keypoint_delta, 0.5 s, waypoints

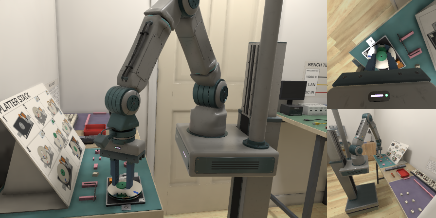R -97 343 621, 0 100 0, -94 0 34, 32. Base. Camera 391, 1 22 98, 100 -4 0

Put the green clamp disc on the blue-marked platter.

R505506512494499501504499497 B500500500
